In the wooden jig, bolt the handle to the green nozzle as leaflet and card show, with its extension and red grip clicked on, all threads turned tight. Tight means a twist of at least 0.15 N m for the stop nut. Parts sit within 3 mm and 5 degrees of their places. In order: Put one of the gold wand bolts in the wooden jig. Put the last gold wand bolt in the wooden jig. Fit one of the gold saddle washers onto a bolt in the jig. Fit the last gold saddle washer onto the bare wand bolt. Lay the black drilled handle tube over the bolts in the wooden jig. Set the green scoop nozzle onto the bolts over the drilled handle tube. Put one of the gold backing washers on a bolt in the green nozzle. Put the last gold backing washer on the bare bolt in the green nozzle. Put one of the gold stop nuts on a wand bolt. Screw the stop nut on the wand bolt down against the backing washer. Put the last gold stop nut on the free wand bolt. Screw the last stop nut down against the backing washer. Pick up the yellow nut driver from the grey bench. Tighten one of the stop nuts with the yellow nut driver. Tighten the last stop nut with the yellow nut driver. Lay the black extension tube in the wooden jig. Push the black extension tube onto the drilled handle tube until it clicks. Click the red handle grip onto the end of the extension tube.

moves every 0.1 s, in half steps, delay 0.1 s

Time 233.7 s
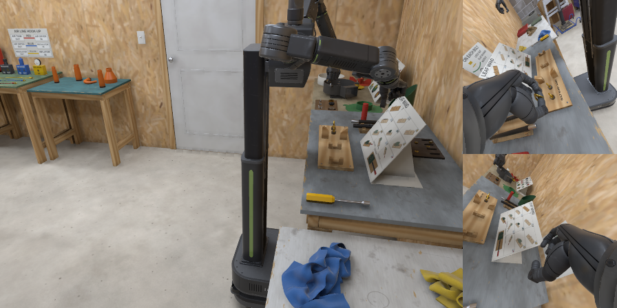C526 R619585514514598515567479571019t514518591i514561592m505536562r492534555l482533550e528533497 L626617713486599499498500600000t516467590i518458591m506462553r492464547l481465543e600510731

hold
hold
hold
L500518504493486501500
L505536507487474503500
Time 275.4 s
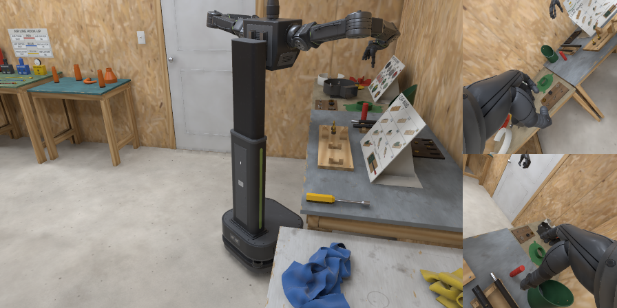C526 R667585686498598521489479597081t513489603i517590604m503589606r490590602l476588586e620533606 L561585831519598491411521540019t514482591i514439592m505463562r492466555l482468550e469539811

E340493
E346494
E361494
E384495
E414496
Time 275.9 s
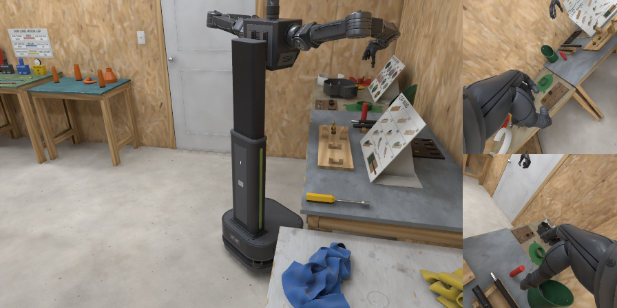C526 R667585686498598521489479597081t512489603i517590604m503589606r490590602l476588586e620533606 L561585831519598491411521540019t514482591i514439592m505463562r492466555l482468550e469539811

E448498
hold
hold
hold
hold
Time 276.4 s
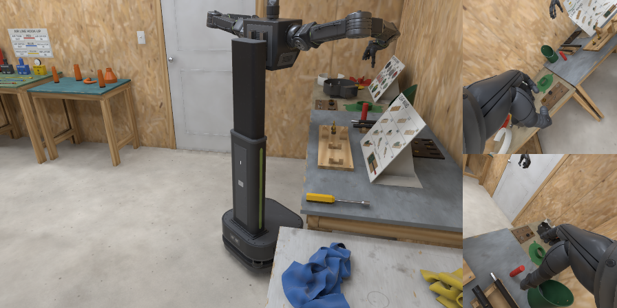C526 R667585686498598521489479597081t512489603i517590604m503589606r490590602l476588586e620533606 L561585831519598491411521540019t514482591i514439592m505463562r492466555l482468550e469539811

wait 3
R500498502502500500500
R508494509508504499500
R517488519520508497500
R533480529530514495500e509512503
R551474538539520494500e513514504
R572470541547530492500e519522507
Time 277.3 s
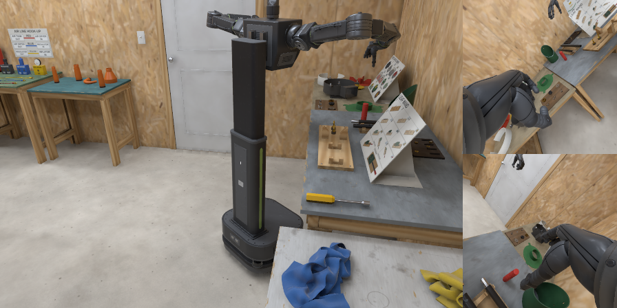C526 R670583690500596530493471595081t513489603i517589604m503589606r490590602l476588586e620535606 L561585831519598491411521540019t514482591i514439592m505463562r492466555l482468550e469539811

R595468537551542492500e521528507
R618472525551556492500e524536508
R639486506547570492500e524536510
R655508479536582498500e526544512
R660542452522592509500e529546518
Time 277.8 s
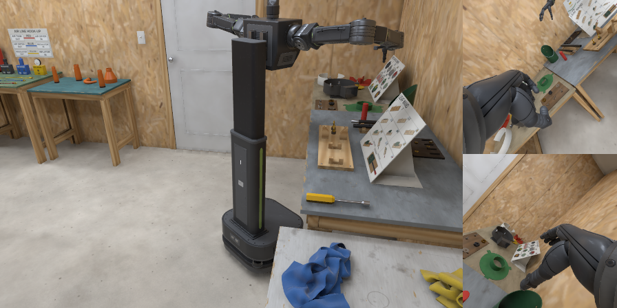C526 R691576698520579558518439577081t513489603i518589604m503589605r490590602l476588586e625541607 L561585831519598491411521540019t514482591i514439592m505463562r492466555l482468550e469539811

R650582427506596521500e529550518
R625628409488594538500
R585670401473584557500
R537694405463566571500
R499692419450536569500
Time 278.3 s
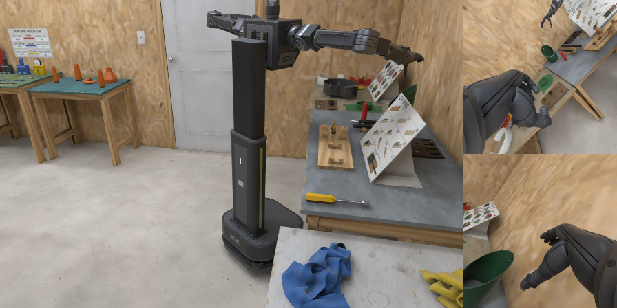C526 R722596682539583539571446545081t513489603i518589604m503589605r490590602l476588586e631551611 L561585831519598491411521540019t514482591i514439592m505463562r492466555l482468550e469539811

R472672438441504560500e530554534
R453646459440474552500e530548538
R440622479447454549500e531536540
R432598495461442547500e531534542
R433574509473436543500e529528542
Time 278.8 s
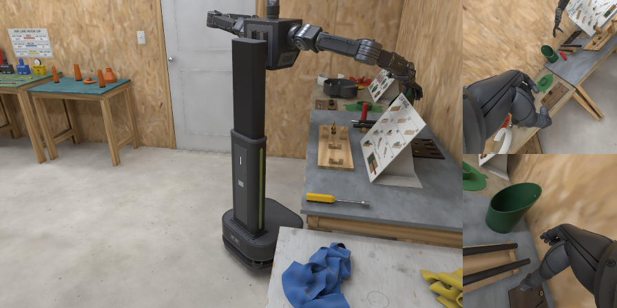C526 R716633668500600500585500553081t513489603i518589604m503589605r490590602l476588586e638562618 L561585831519598491411521540019t514482591i514439592m505463562r492466555l482468550e469538811

R434554519484434539500e529524542
R441536526495436533500e527520540
R450522528503440528500e522516537
R458510527508446523500e520512533
R465504524511454516500e517510528
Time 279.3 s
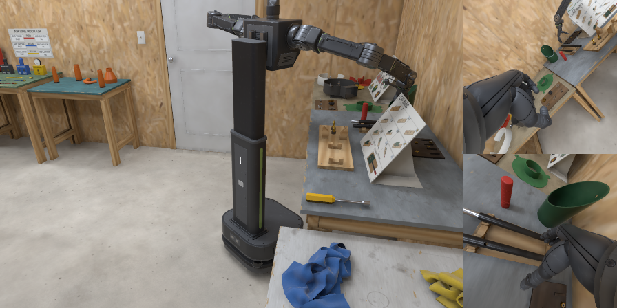C526 R702645671477596482548527584081t513489603i518589604m503589605r490590602l476588586e643567626 L561585831519598491411521540019t514482591i514439592m505463562r492466555l482468550e468539811

R475500518510466513500e512506522
R482498515508476509500
R489498508505486505500
hold
hold
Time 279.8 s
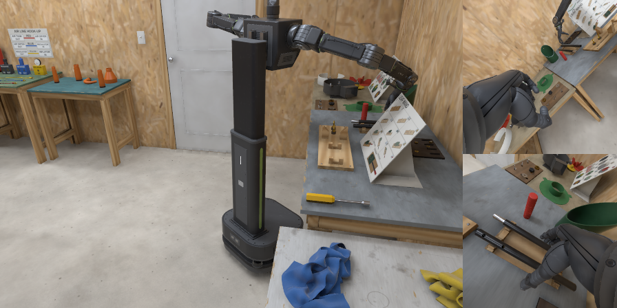C526 R697645676472594482523525594081t513489603i518589604m503589605r490590602l476588586e646568631 L561585831519598491411521540019t514482591i514439592m505463562r492466555l482468550e468538811

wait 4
R500500498
hold
hold
hold
R500524498t500511502i500495502m500495500r500495500l500497502
R500550500500500498500t500516502i500489501m500490500r500489500l500493504
R500572500t500516501i500488501m500489500r500488500l500492504
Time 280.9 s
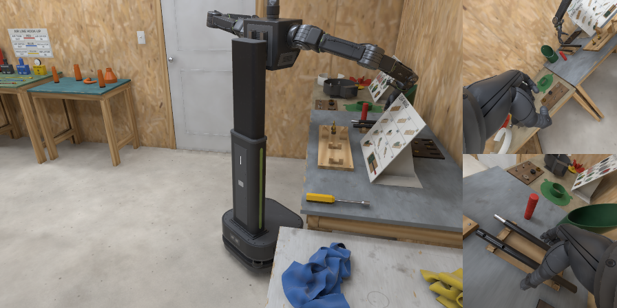C526 R697646676472594482522524594081t513491603i518589604m503588605r490589602l476587586e646569631 L561585831519598491411521540019t514482591i514439592m505463562r492466555l482468550e468539811

R498574500t500512500i500489500m500489500r500488500l501491504
R498554498t500510500i500490500m500488500r500488500l501490503
Ri500489500m500488500r500489500l500490502
Rt500506500i500499500m500499500r500496500l500494500
Rt500510499i500498500m500500499r500497500l500496500
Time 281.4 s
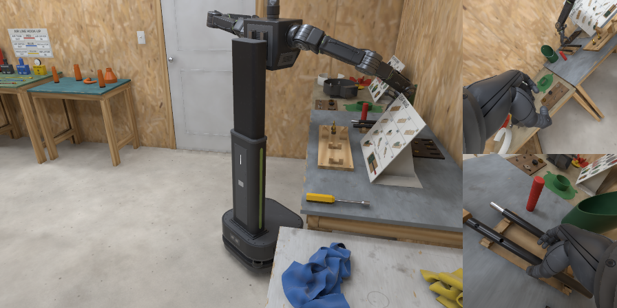C526 R697659676473594482522524594046t513511605i517570606m503570606r490569602l477572592e647576637 L561585831519598491411521540019t514482591i514439592m505463562r492466555l482468550e468538811

Rt500499500m500499500
Rt500502500i500495500m500496500
R500506500t500496500i500497499m500496500
R500518500502500500500i500498500
R500530500
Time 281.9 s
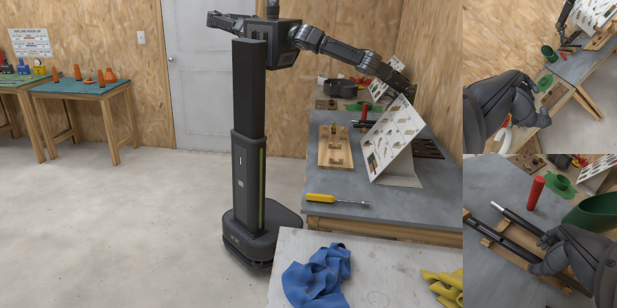C526 R697659676473595482522524594039t513515605i517566606m503567605r490567602l477568592e647576637 L561585831519598491411521540019t514482591i514439592m505463562r492466555l482468550e468539811

R500536498
R500538500
R500538498
R498530500
hold
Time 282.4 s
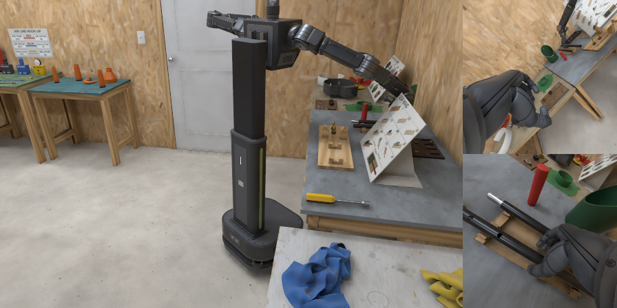C526 R697667676473595483522523595040t512513604i517566606m503566605r490567602l477568592e647582642 L561585831519598491411521540019t514482591i514439592m505463562r492466555l482468550e468539811

R498506498
hold
hold
Rt500503500i500496500m500497500r500497500l500499500
Rt500505500i500494499m500495500r500495500l500497500
Rr500495500
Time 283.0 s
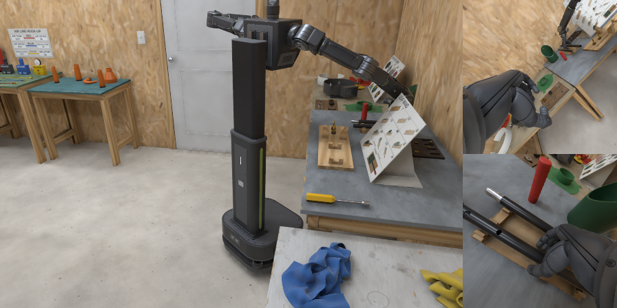C526 R697669676473595483522524595039t512513604i517565606m503565605r490566602l477568592e647583644 L561585831519598491411521540019t514482591i514439592m505463562r492466555l482468550e468538811

Rt500504500i500494500m500495500r500495500l500497500
Rt500504500m500495500r500495500l500497500
Ri500496500m500495500r500495500l500497500
Rt500504500i500495500m500495500r500495500l500497500
Rt500504500i500495500m500495500r500495500l500497500
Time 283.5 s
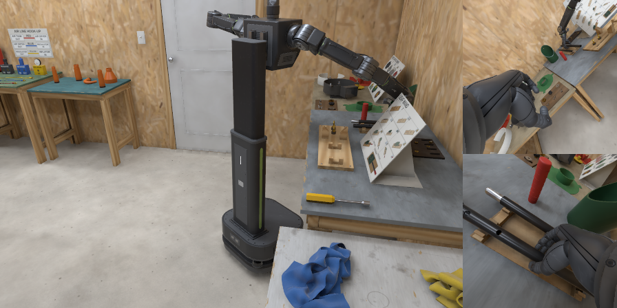C526 R697669676473595483522524595025t513520604i517557605m503557605r490558602l477563592e647583644 L561585831519598491411521540019t514482591i514439592m505463562r492466555l482468550e468539811

Rt500504500i500495500m500495500r500495500l500496500
Rt500499500i500498500m500495500r500495500l500496500
Ri500500499m500495500r500495500l500496500
Rt500505499i500497499m500500499r500495500l500492500
Rt501513497i500494498m500500499l500491500
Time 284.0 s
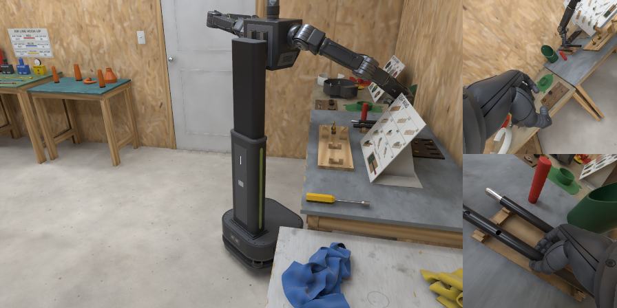C526 R697669676473595483522524595019t513520605i517553606m503551606r490551603l477558592e647583644 L561585831519598491411521540019t514482591i514439592m505463562r492466555l482468550e468539811

Rt502519495i500491498m500499499r500498499
Rr500497499
Rm500497499l500498499
Rt501516496l500497499
hold
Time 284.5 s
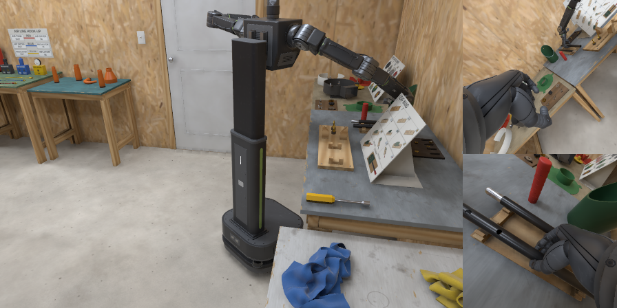C526 R697669676473595483522524595016t513522604i518551605m503551605r489550603l477550592e647583644 L561585831519598491411521540019t514482591i514439592m505463562r492466555l482468550e468538811

Rt501516495l501498500
hold
hold
R498474500
R499450504500502500500e505462471
R496426525503510504500
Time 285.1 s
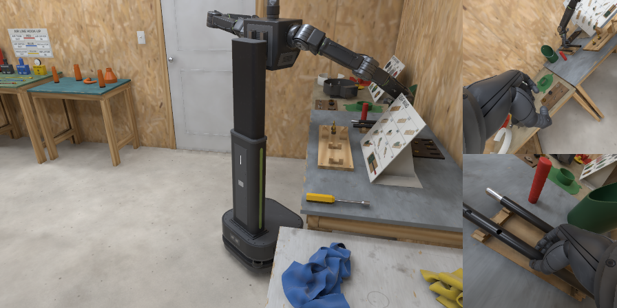C526 R697669676473595482522524595016t513522604i518552606m503551605r489550603l477550592e647583643 L561585831519598491411521540019t514482591i514439592m505463562r492466555l482468550e468539811

R492418552505520507500
R488420575508528511500i499490496r501497499l500499499
R486422587510534513500
R481420584510538515500
R475412569510540515500t499515496l499500500
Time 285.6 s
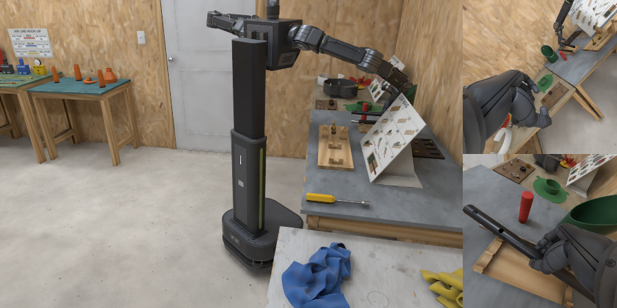C526 R696653687467594490534522591016t514523604i517552605m503551605r490549603l477549592e648573637 L561585831519598491411521540019t514482591i514439592m505463562r492466555l482468550e468539811

R467404544510540515500
R461396521508540515500
R459394499508540515500
R457392485507540517500
R456390477505540517500
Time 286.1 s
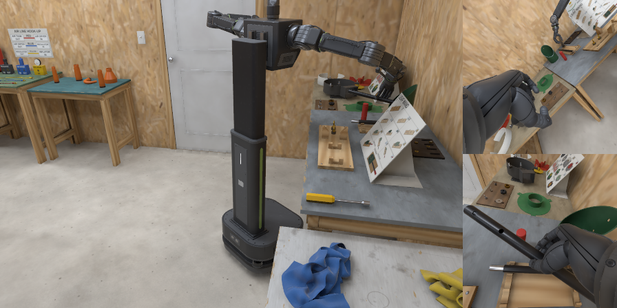C526 R689633697457590507558521579016t514523604i517552605m503551605r490549603l476549592e644564627 L561585831519598491411521540019t514482591i514439592m505463562r492466555l482468550e468539811

R453388473503538518500t498515496l501500500
R451386475499536518500
R450386478495532519500
R445386487489528520500
R444388495483524523500
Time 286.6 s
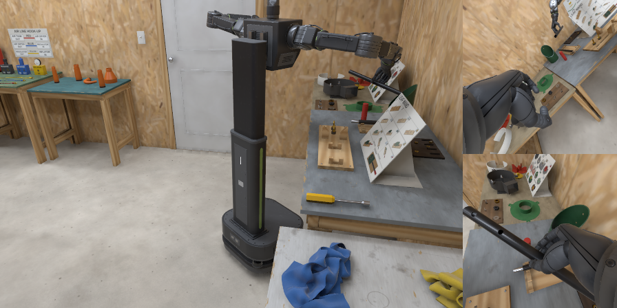C526 R679609693451584521575528560016t513523605i517552605m503551605r490549603l477550592e635554614 L561585831519598491411521540019t514482591i514439592m505463562r492466555l482468550e468539811

R444394503478518524500
R450406506475512522500
R464436506480506515500
R482466503
hold
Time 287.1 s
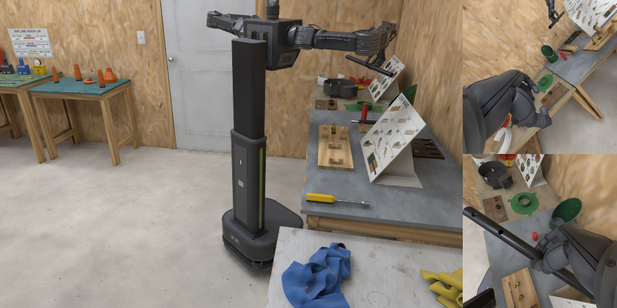C526 R668589694442579517576547544016t513523605i517552605m503551605r490549603l477550592e634551613 L561585831519598491411521540019t514482591i514439592m505463562r492466555l482468550e469539811

hold
R497496496500500502500t499515495m501499500r500497498
hold
R498498498
B500499497
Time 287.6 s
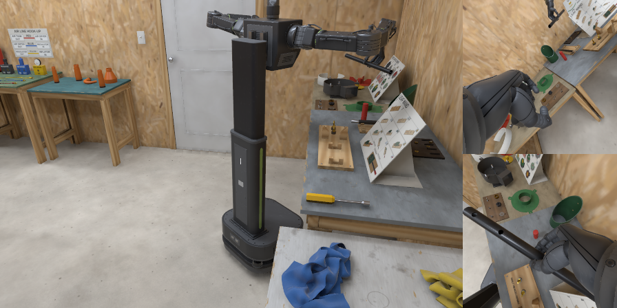C526 R668587694440578516575549543016t513523604i517552605m504551605r490549602l477550592e634551614 L561585831519598491411521540019t514482591i514439592m505463562r492466555l482468550e468539811

B501497488
Rm500498499r500498499l499500500 B502494475
B502491462
B502489451
B503487441
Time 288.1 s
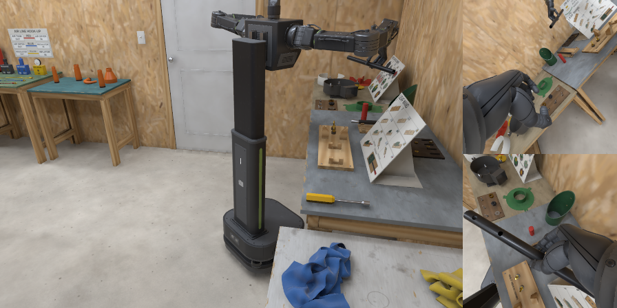C526 R668587684441578520578549538016t512523604i517552605m504551605r489549602l476550592e630551606 L571585829518598490414521546019t514482591i514439592m505463562r492466555l482468550e478539814

B504484433
B504483428
B503482425
B503482423
Rr500499500l501499500 B504482425
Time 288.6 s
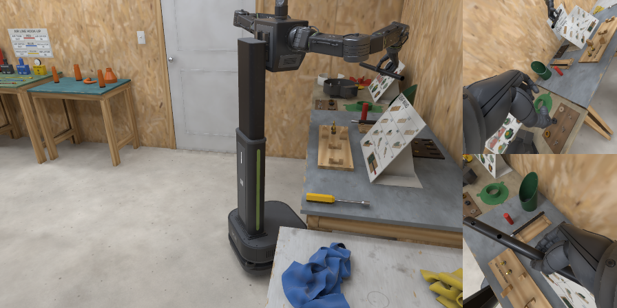C526 R666587645448578534585549517016t512523604i517552605m504552605r489549602l476550592e609551579 L608585809515598486428521566019t514482591i514439592m505463562r492466555l482468550e514539819

B504484429
B503485436
B503487444
B503489454
B502492466
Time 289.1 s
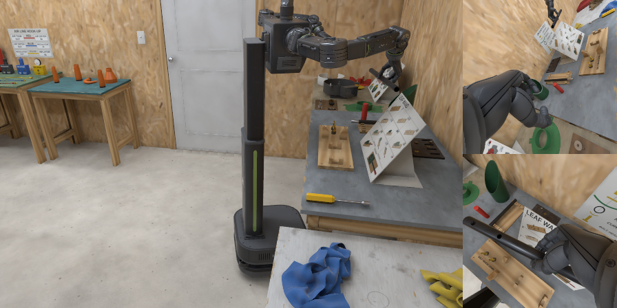C526 R653587608458578546587549496016t512523604i517552605m504552605r489549602l476550592e582551559 L638585781511598483447521582019t514482591i514439592m505463562r492466555l482468550e550539815

Rt501514496i500489496r501498499 B501495480
B500498492
hold
hold
hold
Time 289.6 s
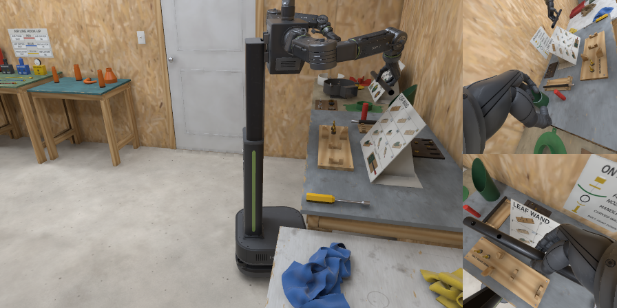C526 R648587598461578549586549489016t512523604i517552605m504552605r490549602l477550592e573551555 L645585772510598482452521586019t514482591i514439592m505463562r492466555l482468550e559539812

hold
hold
Rt502514496r500499500
hold
hold
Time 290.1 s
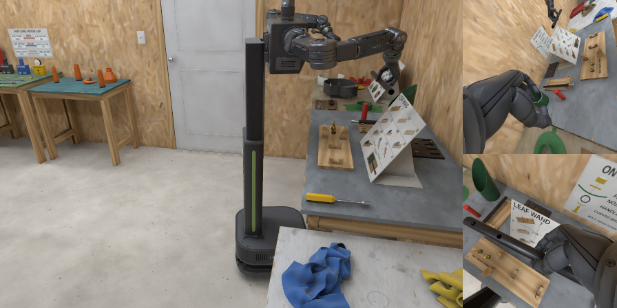C526 R648587598461578549586549489016t512523604i517552605m504552605r490549602l477550592e574551555 L645585773510598482452521585019t514482591i514439592m505463562r492466555l482468550e559539812

R490516513500502500500
R484536526
R475562543501504499500
R469578553501506499500
R464590560
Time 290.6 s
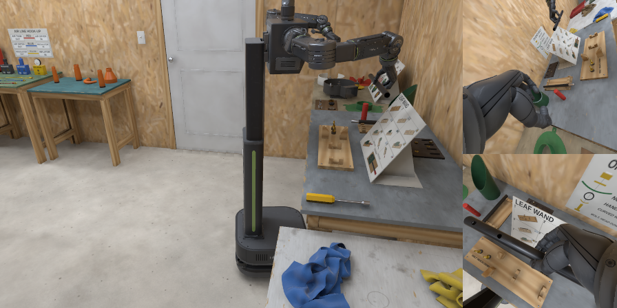C526 R646593602462578549586549488016t512523604i517552605m504552605r490549602l477550592e572551555 L645585773510598482452521585019t514482591i514439592m505463562r492466555l482468550e559539812

R462596566501504499500
R462598569
R465596571501502499500
R465594574
R466590578
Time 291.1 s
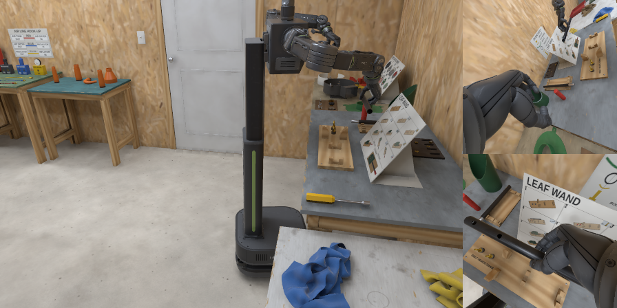C526 R639614616464578550586549486016t512523604i517552605m504552605r490549602l477550592e573554555 L645585773510598482452521585019t514482591i514439592m505463562r492466555l482468550e559539812

R469584584
R469578593500498500500
R465570597
R458566596500496500500e560562530
R458574579500496500500
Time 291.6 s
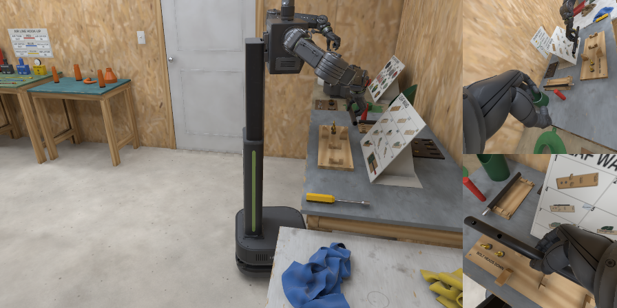C526 R633632635463578550586549487016t513523604i517552605m504552605r490549602l477550592e584565558 L645585773510598482452521585019t514482591i514439592m505463562r492466555l482468550e559539812

R462582560
R475582534500498500500
R486574514
R493548502
hold
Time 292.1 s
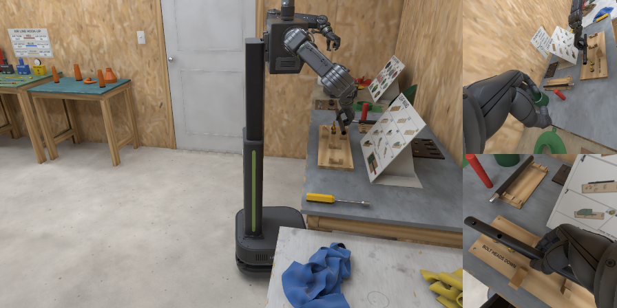C526 R627649647462578549586549489016t512523604i517552605m504552605r490549602l477550592e591577564 L645585773510598482452521585019t514482591i514439592m505463562r492466555l482468550e559539812

hold
hold
hold
R494498500507502496500
R489496500514504494500
R483496500518504493500
